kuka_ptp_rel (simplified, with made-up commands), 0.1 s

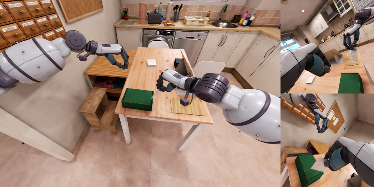R joints 71 54 -52 131 38 -48 36, 645 -50 1042, 36 30 -88, 68 57 47, 0, tips 22 49 152, 30 64 154, 6 66 153. L joints 89 61 -58 106 108 -44 -31, 730 170 1109, 20 -39 -90, -42 80 -44, 0, tips 21 -52 153, 30 -67 155, 6 -63 154. Torso joints 466. Base. Head 7 45. Camera 204 10 1428, 70 9 -71, 12 -99 0

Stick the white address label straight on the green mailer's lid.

R: PTP_REL {A1 -1.42, A2 -1.17, A3 0.60, A4 0.17, A5 -3.69, A6 -0.73, A7 1.97}
L: PTP_REL {A1 -0.32, A2 -0.22, A3 0.22, A4 -0.81, A5 0.74, A6 -0.64, A7 -1.46}
